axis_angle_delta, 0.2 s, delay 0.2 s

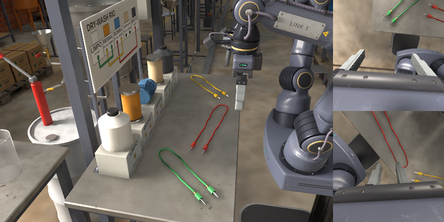R 342 -218 1127, 12 18 -98, 82 -57 -1, 32. L 307 322 1259, 0 0 -100, 0 -100 0, 110. Base. Camera 329 1026 1623, 22 -83 -51, -97 -23 -5

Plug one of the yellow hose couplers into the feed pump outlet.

right position: 0.8 -6.1 -5.3; rotation: 0.18 -0.10 0.98 17.1
left position: 0.0 0.0 0.0
base: 0.0 0.0 0.0
